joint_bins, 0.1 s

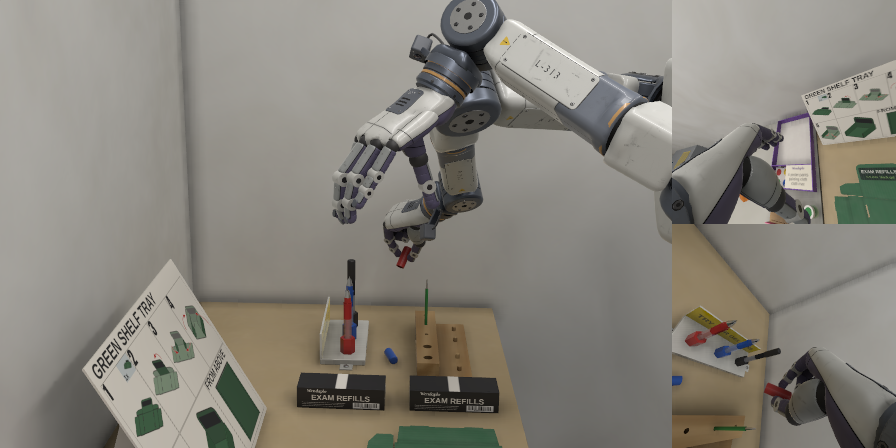R joints 99 -5 131 128 4 -39 -140, 301 -577 186, -26 -41 -88, 64 -75 16, 4, tips 16 34 124, 15 61 125, 7 44 67, -10 41 60, -21 40 55. L joints 91 12 -66 83 53 -98 61, 625 -8 452, 0 0 -100, -100 0 0, 96, tips 15 12 123, 21 -106 124, 4 -106 125, -13 -107 122, -28 -104 102. Torso joints 851. Base. Camera 1090 915 718, -38 -88 -27, -92 40 0

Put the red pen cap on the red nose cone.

125 128 131 128 136 110 106 0 128 128 128 128 127 128 128 128 128 128 128 128 128 128 128 128 128 128 128 128 128 128 255 128 128 128 128 128 128 128 128 128 128 128 128 128 128 128 127 128 128 128
